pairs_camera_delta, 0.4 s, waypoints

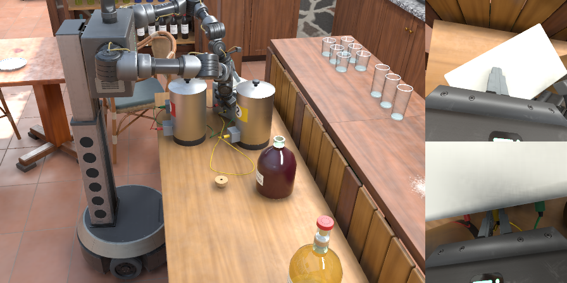R 71 -160 2228, 6 52 85, 67 61 -42, 14. L 131 -320 2254, 53 69 49, 4 55 -83, 0. Base. Camera 1180, 0 -83 -56

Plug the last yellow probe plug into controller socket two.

R: position x=+13 y=-6 z=+10 rotation rx=+0.7 ry=+0.4 rz=-0.4 grip=-14 | L: position x=-3 y=+10 z=+3 rotation rx=-0.3 ry=-0.4 rz=+1.2 | base forward=+0 left=+0 turn_left=+0.0
